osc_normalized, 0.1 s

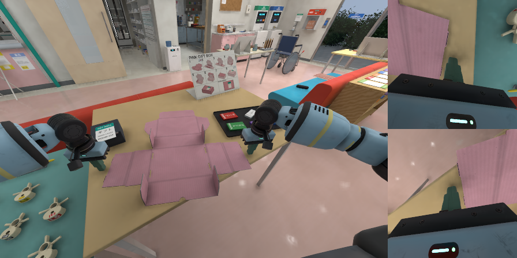R 538 -320 799, 0 0 -100, 4 100 0, 0. L 560 301 798, 0 0 -100, 3 100 0, 0. Base. Head -9 41. Camera 219 -14 1251, 74 -12 -66, -16 -99 0

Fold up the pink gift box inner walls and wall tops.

[-0.002, 0.000, -0.021, -0.007, -0.005, 0.007, 0.99, 0.000, 0.001, -0.018, -0.001, -0.005, 0.000, 1.00, 0.000, 0.000, 0.000, 0.000, 0.000]
